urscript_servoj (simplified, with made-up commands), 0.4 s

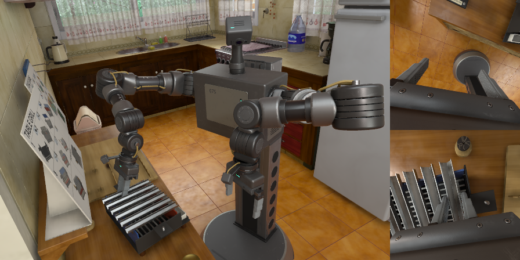R joints 105 21 -115 107 -68 -13 2, 573 -169 116, 36 -4 -93, -13 -99 0, 28. L joints 122 45 -112 132 -73 15 -18, 421 279 204, 5 -4 -100, -23 -97 3, 110. Torso joints 682. Base. Camera 954 646 785, -62 -64 -45, -68 73 -8
right: servoj([1.8411, 0.3607, -2.0090, 1.8689, -1.1863, -0.2284, 0.0421])
right: rq_move(190)
left: servoj([2.1315, 0.7911, -1.9577, 2.3033, -1.2821, 0.2533, -0.3120])
left: rq_move(0)
set_torso([0.682])
set_base([0.000, 0.000, 0.0000])

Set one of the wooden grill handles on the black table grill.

right: servoj([1.8659, 0.3666, -1.9964, 1.8828, -1.2027, -0.2052, 0.0499])
right: rq_move(141)
set_base([0.000, 0.000, -0.0002])
